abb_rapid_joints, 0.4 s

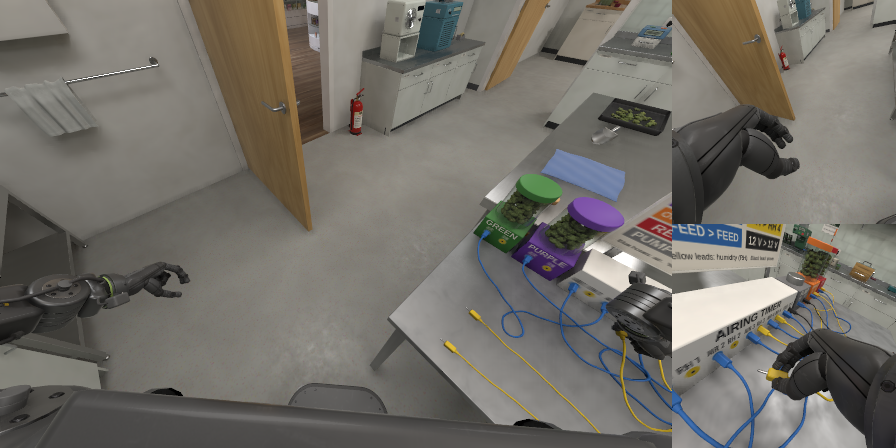R joints 46 93 -86 96 42 -67 159, 318 -657 96, 32 -20 -93, -54 -84 0, 8, tips 11 29 104, 21 48 105, 7 50 105, -8 36 47, -18 35 43. L joints 30 109 -78 122 -35 1 147, 335 400 140, 3 -37 -93, -100 -8 0, 21, tips 12 -22 105, 20 -56 106, 5 -56 105, -8 -34 56, -18 -33 50. Torso joints 842. Base. Head 4 50. Camera 128 5 658, 64 4 -77, 7 -100 0
T_ROB_R: MoveAbsJ [45.7,92.9,-85.9,95.5,42.1,-67.0,159.2], vmax, fine, tool0;
T_ROB_R: g_MoveTo 8.0;
T_ROB_R: Set_thumb [11.0,28.5,104.0];
T_ROB_R: Set_index [20.9,47.8,105.1];
T_ROB_R: Set_middle [6.9,50.4,104.8];
T_ROB_R: Set_ring [-8.3,35.8,47.0];
T_ROB_R: Set_little [-18.3,34.9,42.9];
T_ROB_L: MoveAbsJ [30.3,108.7,-77.8,122.0,-34.9,0.9,146.7], vmax, fine, tool0;
T_ROB_L: g_MoveTo 21.0;
T_ROB_L: Set_thumb [12.1,-22.3,104.7];
T_ROB_L: Set_index [19.8,-55.9,105.7];
T_ROB_L: Set_middle [5.4,-55.9,105.0];
T_ROB_L: Set_ring [-8.2,-34.0,55.5];
T_ROB_L: Set_little [-18.0,-33.2,50.0];
Set_torso [841.8];
Set_base [0.0,0.0,0.0];
Set_head [3.9,50.0];

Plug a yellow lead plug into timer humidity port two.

T_ROB_R: MoveAbsJ [44.6,79.3,-85.4,70.1,49.8,-65.0,157.4], vmax, fine, tool0;
T_ROB_R: g_MoveTo 0.0;
T_ROB_R: Set_thumb [17.2,56.5,91.0];
T_ROB_R: Set_index [17.6,35.1,99.7];
T_ROB_R: Set_middle [4.6,36.5,97.9];
T_ROB_R: Set_ring [-8.4,36.0,46.7];
T_ROB_R: Set_little [-18.0,34.9,42.9];
T_ROB_L: MoveAbsJ [30.6,108.7,-78.1,122.0,-35.0,1.0,146.6], vmax, fine, tool0;
T_ROB_L: Set_thumb [12.3,-22.3,104.7];
T_ROB_L: Set_index [19.0,-56.5,105.7];
T_ROB_L: Set_middle [5.1,-55.7,105.4];
T_ROB_L: Set_ring [-8.2,-34.0,54.9];
T_ROB_L: Set_little [-17.5,-33.3,49.2];
Set_base [-0.1,0.0,0.0];
